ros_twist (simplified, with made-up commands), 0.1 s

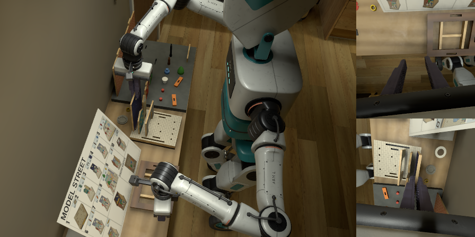R 489 -2 208, 0 0 -100, 99 -17 0, 5. L 360 440 158, 0 0 -100, 0 -100 0, 45. Base. Camera 360 806 1207, -3 -57 -82, -100 -3 6

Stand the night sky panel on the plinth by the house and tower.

right_twist: {linear: {x: 0.001, y: -0.002, z: -0.015}, angular: {x: -0.03, y: -0.03, z: -0.04}}
right_gripper: {position: 0.000}
left_twist: {linear: {x: 0.000, y: 0.000, z: 0.000}, angular: {x: 0.00, y: 0.00, z: 0.00}}
left_gripper: {position: 0.045}
cmd_vel: {linear: {x: 0.000, y: 0.000}, angular: {z: 0.00}}
